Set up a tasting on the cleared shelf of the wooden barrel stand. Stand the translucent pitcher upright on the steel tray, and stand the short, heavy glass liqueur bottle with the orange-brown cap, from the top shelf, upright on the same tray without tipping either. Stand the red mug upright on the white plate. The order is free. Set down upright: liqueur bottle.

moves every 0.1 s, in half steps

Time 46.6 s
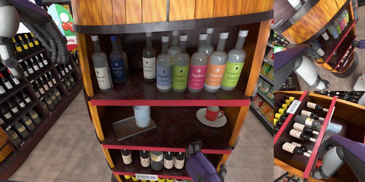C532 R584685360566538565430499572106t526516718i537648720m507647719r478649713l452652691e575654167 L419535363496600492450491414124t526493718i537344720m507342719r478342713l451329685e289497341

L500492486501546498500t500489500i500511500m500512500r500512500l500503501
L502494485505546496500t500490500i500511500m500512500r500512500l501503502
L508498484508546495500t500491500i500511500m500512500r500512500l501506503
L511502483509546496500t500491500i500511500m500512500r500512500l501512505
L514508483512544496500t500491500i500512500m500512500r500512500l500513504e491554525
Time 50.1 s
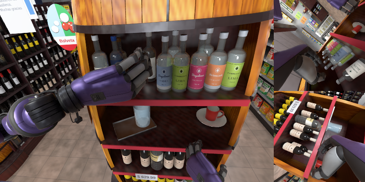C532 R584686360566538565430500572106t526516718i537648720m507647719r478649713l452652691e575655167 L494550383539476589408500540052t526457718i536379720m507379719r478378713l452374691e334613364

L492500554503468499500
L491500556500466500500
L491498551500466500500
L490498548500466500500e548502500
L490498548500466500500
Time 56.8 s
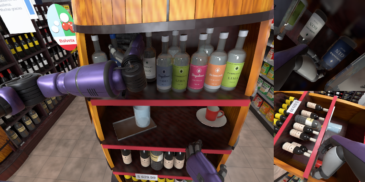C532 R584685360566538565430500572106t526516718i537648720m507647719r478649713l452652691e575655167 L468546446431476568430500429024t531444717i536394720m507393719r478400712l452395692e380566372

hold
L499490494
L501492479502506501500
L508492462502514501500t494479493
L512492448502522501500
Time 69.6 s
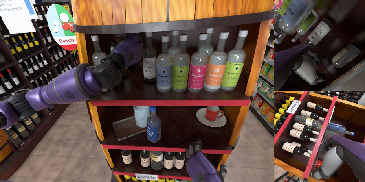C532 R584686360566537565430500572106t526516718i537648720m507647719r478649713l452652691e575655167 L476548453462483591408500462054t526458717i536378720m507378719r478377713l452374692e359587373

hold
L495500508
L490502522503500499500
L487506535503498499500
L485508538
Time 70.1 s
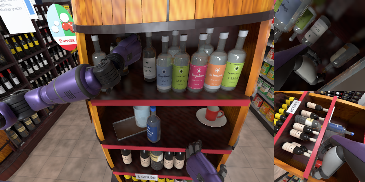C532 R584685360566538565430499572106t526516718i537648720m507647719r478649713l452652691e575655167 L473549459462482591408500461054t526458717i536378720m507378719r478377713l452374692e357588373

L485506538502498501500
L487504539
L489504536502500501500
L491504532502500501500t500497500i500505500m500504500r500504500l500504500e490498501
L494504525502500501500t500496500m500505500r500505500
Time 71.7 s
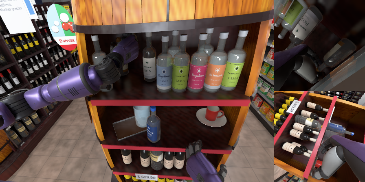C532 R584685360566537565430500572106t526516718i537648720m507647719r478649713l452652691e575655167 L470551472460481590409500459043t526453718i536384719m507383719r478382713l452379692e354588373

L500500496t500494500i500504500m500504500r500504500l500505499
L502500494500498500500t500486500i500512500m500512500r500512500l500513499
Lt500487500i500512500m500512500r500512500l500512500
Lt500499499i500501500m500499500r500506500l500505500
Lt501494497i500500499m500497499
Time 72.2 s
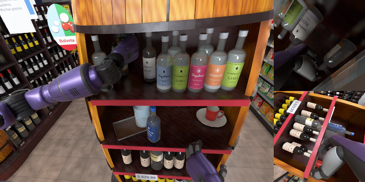C532 R584685360566537565430500572106t526516718i537648720m507647719r478649713l452652691e575655167 L470551471459481589409500458028t526446718i536392720m507391719r478394713l452391691e355588373

L499496497t501484494i500504497m500500498
Lt502477493i500510496m501505498
hold
Li499511497r500501500l500501500
hold
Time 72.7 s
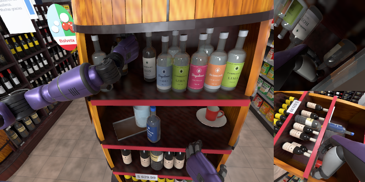C532 R584685360566537565430500572106t526516718i537648720m507647719r478649713l452652691e575655167 L470551471459481589409500459023t526441716i536392719m507390718r478394713l452391691e355588373

hold
L500498496m500505499
L500490496
L500480496
L500470496
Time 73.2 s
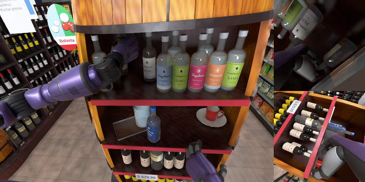C532 R584686360566538565430500572106t526516718i537648720m507647719r478649713l452652691e575655167 L470550472459481589409499459023t528441716i536392719m507391719r478395713l452391691e355587373

L502460494
L500466493
Lt498483495i500514496m500505498
L496488495
L498490496
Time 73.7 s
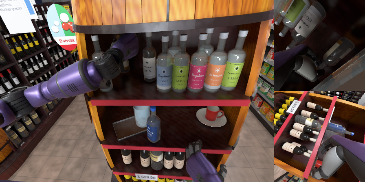C532 R584686360566538565430500572106t526516718i537648720m507647719r478649713l452652691e575654167 L470546471459481589409500459023t529440716i538391719m507391719r478395713l452391691e356585374

L500490493
L504492479503504499500
L510492462503506499500
L513492446503510499500e491508499
L519488436501512498500e493502500
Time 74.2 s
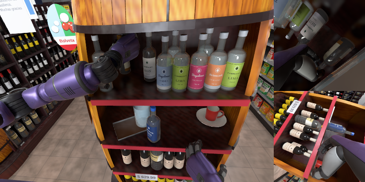C532 R584686360566538565430500572106t526516718i537648720m507647719r478649713l452652691e575655167 L473546464465480592407500464023t529440716i538391719m507391719r478395713l452391691e353586374

L525488428500514500500
L530488420500514500500
L530492412500516500500
L527490406501518498500t497483495e485514498
L518492402501522498500e473512497
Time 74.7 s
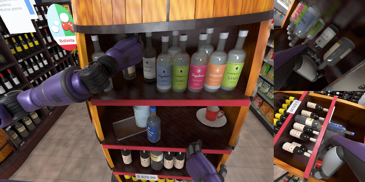C532 R584686360566538565430500572106t526516718i537648720m507647719r478649713l452652691e575655167 L481545442482480596402500482023t529440716i538391719m507391719r478395713l452391691e350588373

L510492402501522498500e466512497
L508494403500522500500e466512497
L508494403500522500500e464514496
L508494403500524500500e460510496
L506494404500524500500e460508496
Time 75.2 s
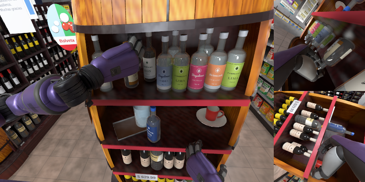C532 R584686360566538565430500572106t526516718i537648720m507647719r478649713l452652691e575654167 L485546417505480598400500505023t529440717i538391719m507391719r478395713l452391691e340590373

L506494404500524500500e460508496
L506494404501524498500e458508495
L506492404501526498500
L507494407500528500500
L508494410500528500500
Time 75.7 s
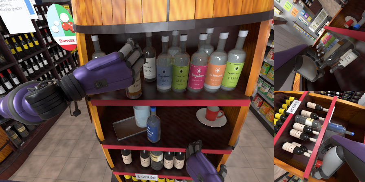C532 R584686360566538565430499572106t526516718i537648720m507647719r478649713l452652691e575654167 L488546393530480593405499530023t528440717i538391719m507391719r478395713l452391691e330590372

L508494417500526500500t497484495m500506497
L512494429500526500500
L516494441500524500500
L516500456500518500500
L515508469500514500500
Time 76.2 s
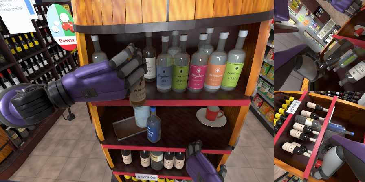C532 R584686360566538565430500572106t526516718i537648720m507647719r478649713l452652691e575654167 L493547377548480586413499549023t528440717i538391719m507391718r478395713l452391691e324590371

L516520482500512500500e473520490
L513530491e474532488
L507544497501504498500e474548481
L499556497
L491572499
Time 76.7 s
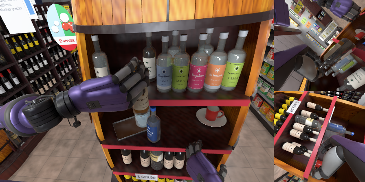C532 R584686360566538565430499572106t526516718i537648720m507647719r478649713l452652691e575654167 L495557376552480583415500553023t528441717i538391719m507391718r478395713l452391691e321600367

L485582498t496484495
L478592500
L471598501
L464600501499498502500
L461596499499496502500e438570434
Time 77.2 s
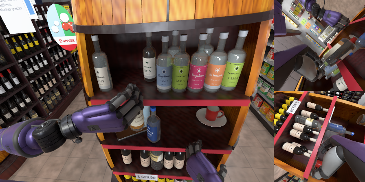C532 R584686360566538565430500572106t526516718i537648720m507647719r478649713l452652691e575654167 L487586377552480583415500553023t528440717i538391719m507391718r478395713l452391691e308623353

L458594502500494500500e442564432
L459594509500492500500e448564426
L458594518499490502500
L457590522501488503500
L456586524501486503500
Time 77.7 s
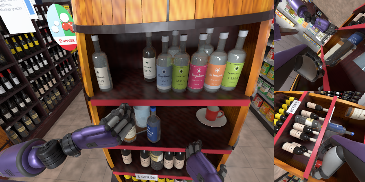C532 R584686360566538565430500572106t526516718i537648720m507647719r478649713l452652691e575654167 L475612382546480586412500547023t528441717i538392719m507391718r478395713l452391691e294642330

L458578525500486500500
L460564529498484499500
L464552534500480500500
L471542538500474500500
L478540543499470502500e544546469
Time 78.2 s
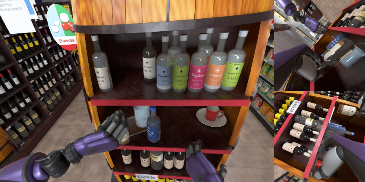C532 R584686360566538565430500572106t526516718i537648720m507647719r478649713l452652691e575654167 L464630392532480593405500533023t528441717i538392719m507391718r478395713l452391691e291656309

L489528543500468500500e557542484
L496518547500470500500
L499502554498470499500
L502496560498472499500
L504490564500474500500
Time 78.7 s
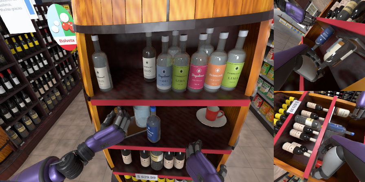C532 R584686360566538565430500572106t526516718i537648720m507647719r478649713l452652691e575654167 L461635408506480598400500506023t528441717i538392719m507391718r478395713l452391691e307667304

L506490565500476500500
L506488561498478499500
L506488554498482499500e563498535
L505488544500486500500t495484495e548494536
L503490533500490500500e537494531
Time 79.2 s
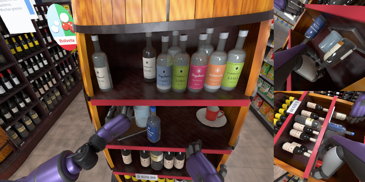C532 R584686360566538565430500572106t526516718i537648720m507647719r478649713l452652691e575654167 L460635423489480597401500489023t528441717i538392719m507391718r478395713l452391691e324670307

L503498518e525494521
L502504508500498500500e515494514
L503506499e509494513
L505506496e507496512
L502506497e505496510
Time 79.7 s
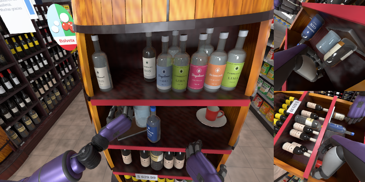C532 R584686360566538565430500572106t526516718i537648720m507647719r478649713l452652691e575654167 L460639426486480597401500486023t527441717i538392719m507391718r478395713l452391691e327671307

L501506498e505496510
Le504494512
hold
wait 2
L500498496t498492498i499506498m500504499
Lt501500500i500501500m500501500
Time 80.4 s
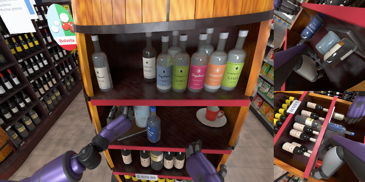C532 R584686360566538565430500572106t526516718i537648720m507647719r478649713l452652691e575654167 L460640426486480597401500486023t527441717i537392719m507391718r478395713l452391691e327671306

Lt500501500i500498500m500498500r500498500l500498500
Lt500502500i500497500m500497500r500497500l500497500
Lr500497500l500497500
Lm500501500
Lt499509500i500493500m500494500r500489500l500489500
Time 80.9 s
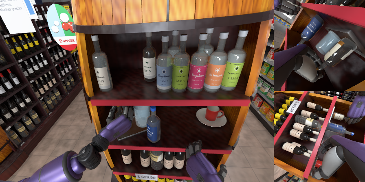C532 R584686360566537565430500572106t526516718i537648720m507647719r478649713l452652691e575654167 L461639426486480597401500486030t528445717i537388719m507388718r478391713l452388691e327671306

Lt498515500i500490500m500491500r500486500l500486500
L500500496t499513500m500491500
Lt500505500r500495500
hold
L499498497m500499500
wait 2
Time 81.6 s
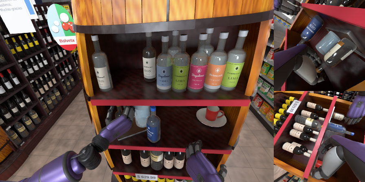C532 R584686360566538565430500572106t526516718i537648720m507647719r478649713l452652691e575654167 L461640426486480597401500486054t526458717i537379719m507378719r478377713l452374691e327672306

L501498491
L502498482
L504498472
L504498467
L505498463501502498500
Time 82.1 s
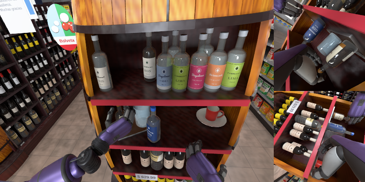C532 R584686360566537565430500572106t526516718i537648720m507647719r478649713l452652691e575654167 L461640420487480597401500486054t526458717i537379719m507378719r478377713l452374691e327673304

L508496458501504498500e498500503
L514496456502508501500
L519496460503510502500
L518496469503508499500
hold
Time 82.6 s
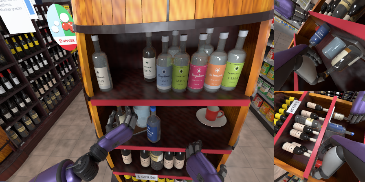C532 R584685360566538565430500572106t526516718i537648720m507647719r478649713l452652691e575655167 L466639411494479598400501494054t526458717i537378719m507378719r478377713l452374691e324673302

L500498496500502500500
hold
L498498499
hold
L509498487502502501500
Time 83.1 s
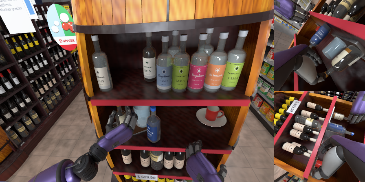C532 R584686360566538565430500572106t526516718i537648720m507647719r478649713l452652691e575655167 L466639411494479598400500494054t526458717i537379719m507378719r478377713l452374691e323673302

L523498472502504501500
L538498455503506499500
L551498442503508499500
L563500436502508501500e539506501
L572498432502508501500e550506503
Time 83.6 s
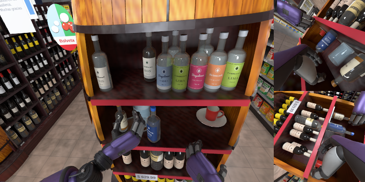C532 R584685360566537565430500572106t526516718i537648720m507647719r478649713l452652691e575655167 L477639400500477597400500500054t526458717i537378719m507378719r478377713l452374691e329675299

L579500436503508499500e561506501
L584500442e568506501
L586498448502506501500
L587500456
L579502470
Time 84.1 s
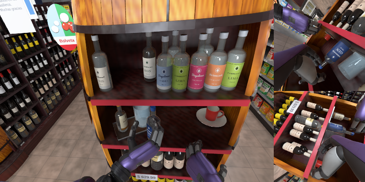C532 R584685360566538565430500572106t526516718i537648720m507647719r478649713l452652691e575655167 L502639385503475597400500503054t526458717i537378719m507378719r478377713l452374691e348679294

L569500485
L553502503500506500500
L536502518
L518502521e508484543
hold
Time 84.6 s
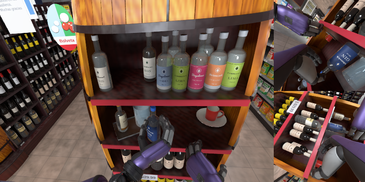C532 R584686360566538565430500572106t526516718i537648720m507647719r478649713l452652691e575655167 L513640388503475597400501504054t526458717i537378719m507378719r478377713l452374691e361677295

L499498502
hold
hold
hold
hold
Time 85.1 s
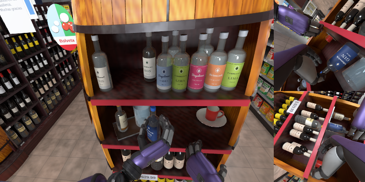C532 R584686360566538565430500572106t526516718i537648720m507647719r478649713l452652691e575655167 L513640388505475597400500505054t526458717i537378719m507378719r478377713l452374691e360677297

L498500499
L498500499
L498500499
hold
hold
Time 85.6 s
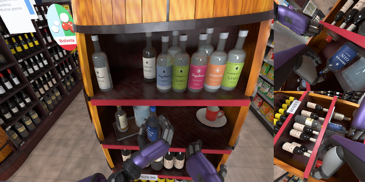C532 R584686360566538565430500572106t526516718i537648720m507647719r478649713l452652691e575655167 L513640388505475597400500505054t526458717i537378719m507378719r478377713l452374691e359677297

L501498510
L502498523499500502500
L501498536
L501500539
L502500537
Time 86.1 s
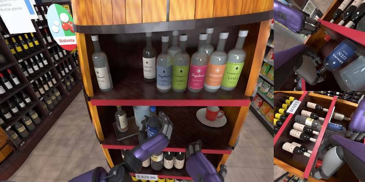C532 R584686360566538565430500572106t526516718i537648720m507647719r478649713l452652691e575655167 L513640397505476597400500505054t526458717i537378719m507378719r478377713l452374691e360675301

L502498530t500497500i500503500m500503500r500504500l500504500
L501498524t500496500i500504500
L501500517m500504500
L499498509t500497500i499502500m500500501r500501500
Lt500500501i499500500m500501500
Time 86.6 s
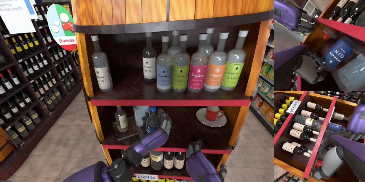C532 R584686360566538565430500572106t526516718i537648720m507647719r478649713l452652691e575655167 L513640403505476597400500505045t527453717i537383719m507381719r478381713l452378691e361674304

Lt500496500i500503500
Lt500501500i500499500m500500501
Li500499500m500501500
Lm500501500
L500498496
hold
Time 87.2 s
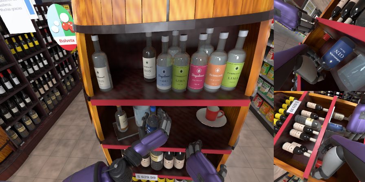C532 R584686360566538565430500572106t526516718i537648720m507647719r478649713l452652691e575655167 L513640402505476597400500505046t526454717i537382719m507382719r478381713l452378691e361674304

hold
hold
Lt500496500i500504500m500504500r500504500l500504500
L499500497t500488500i500511500m500512500r500512500l500512500
Li500511500m500512500r500512500l500512500
L499498497t500490500i500506500m500505500r500505500l501505500
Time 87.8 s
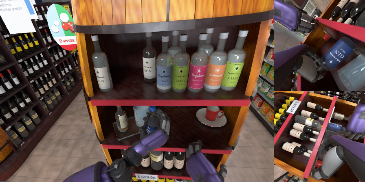C532 R584686360566538565430500572106t526516718i537648720m507647719r478649713l452652691e575655167 L514640402505476597400500505029t527446718i537390720m507391720r478392713l451389691e361674304

Lt500498499i500501499m500498499r500501500l500501500
Lt501489496i500506497m500500498
Lt501482493i500511496m500504497r500501500
hold
Lt501482495i499513497m500508498r500503500l501502500
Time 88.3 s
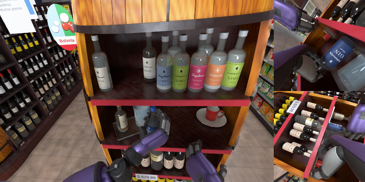C532 R584686360566538565430500572106t526516718i537648720m507647719r478649713l452652691e575655167 L513640403505476597400500505026t527442716i537390719m507390718r478393713l451390691e361674304

L500498496500500500500
Ll500502500
L499498494i500513497
hold
hold
L499492494
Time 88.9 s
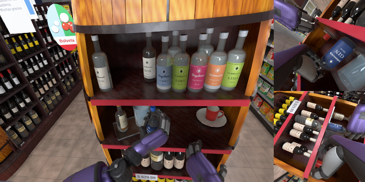C532 R584686360566538565430500572106t526516718i537648720m507647719r478649713l452652691e575655167 L513640403505476597400500505025t527443717i536391720m507391719r478395713l452392691e361674304

L500484496
L500474496500500500500e505486525
L499468494
L499470494
L499480497t496482494i499510496
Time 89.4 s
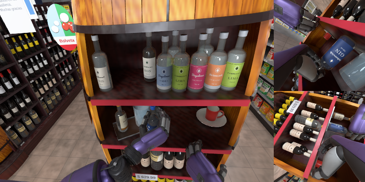C532 R584686360566538565430500572106t526516718i537648720m507647719r478649713l452652691e575654167 L513636402505477597400500505024t531442717i537393719m507391719r478395713l452392691e361673306

hold
hold
L496492483503506499500
L491490466503512499500t494483495
L484486451503516499500
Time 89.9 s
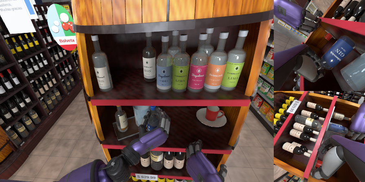C532 R584686360566538565430500572106t526516718i537648720m507647719r478649713l452652691e575655167 L513636401508476597400500508024t531442716i536392719m507391719r478395713l452392691e357673307

L480482447501520498500
L476476444501526498500e421480542
L475472446501530498500e414470552
L477468454501528498500t493482494e426466552
L480462461501522498500e443464549
